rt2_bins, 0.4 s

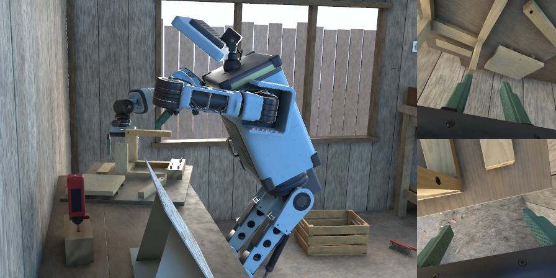R 520 -340 855, 4 20 -98, 97 -23 -1, 110. L 391 -45 1041, 65 -6 -76, 7 100 -2, 44. Base. Camera 614 1929 1405, -21 -96 -21, -98 21 2

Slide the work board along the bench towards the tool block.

0 128 129 124 129 128 129 0 128 128 128 128 128 128 152 128 128 128
